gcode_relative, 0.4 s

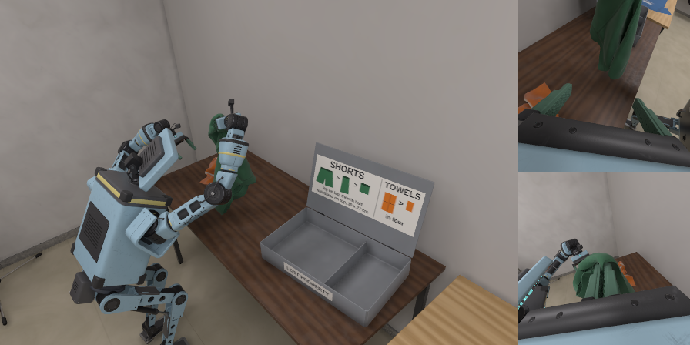R 562 -187 595, 26 93 -27, 96 -27 0, 5. L 506 139 325, 20 -74 -65, -96 -27 1, 110. Base. Camera -305 -1513 1267, 53 66 -53, 74 -66 -9

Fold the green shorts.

T1 G91 G1 X0.0 Y0.0 Z0.0 A0.0 B0.0 C0.0 S0.0
